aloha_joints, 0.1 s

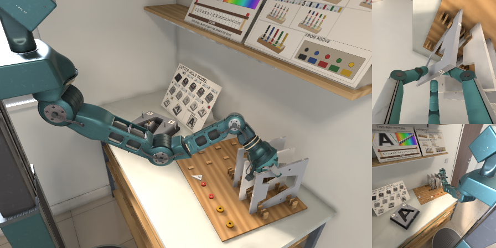R joints 27 52 69 -28 -76 -101, 677 -334 1053, 58 -8 -81, 13 99 -1, 29, tips 0 -23 152, 20 11 153, -19 11 153. Torso joints 684. Base. Camera 55 -792 1713, 42 72 -55, 87 -50 1
[0.477, 0.906, 1.203, -0.488, -1.335, -1.771, 0.20, 0.000, -0.023, 0.152, 0.020, 0.011, 0.153, -0.019, 0.011, 0.153, 0.684, 0.000, 0.000, 0.000]

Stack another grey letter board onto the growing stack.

[0.476, 0.900, 1.192, -0.492, -1.320, -1.761, 0.20, 0.000, -0.022, 0.152, 0.020, 0.011, 0.153, -0.019, 0.011, 0.153, 0.684, 0.000, 0.000, 0.000]
